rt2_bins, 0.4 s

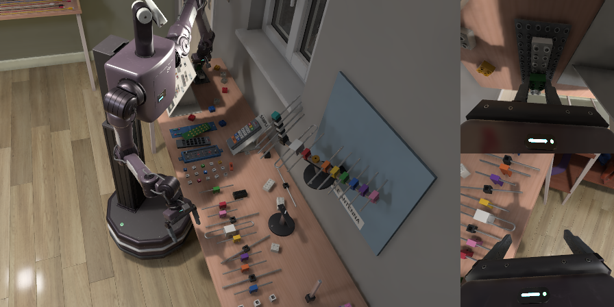R 437 -400 108, 45 -19 -88, -39 -92 0, 110. L -27 698 70, -31 31 -90, -71 -71 0, 30. Base. Camera 797 -1141 1448, -20 66 -73, 92 37 9

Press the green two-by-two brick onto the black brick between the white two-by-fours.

0 128 128 128 128 128 128 0 127 129 130 128 128 128 208 128 128 128
